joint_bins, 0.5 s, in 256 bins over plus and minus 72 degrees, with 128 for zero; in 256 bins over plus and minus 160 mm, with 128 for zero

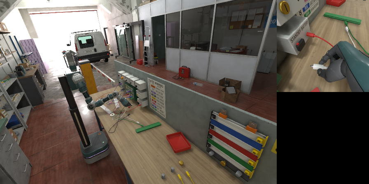R joints 7 12 25 102 -12 -70 78, 522 -466 928, 58 4 -81, 2 -100 -4, 2, tips 13 34 124, 17 57 126, 6 45 63, -10 43 56, -22 41 51. Torso joints 800. Base. Camera 12 -1770 1763, 39 81 -44, 87 -48 -11

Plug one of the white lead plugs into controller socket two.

125 129 133 149 138 114 129 1 129 128 128 128 128 128 128 128 128 128 128 128 128 128 128 128 128 128 128
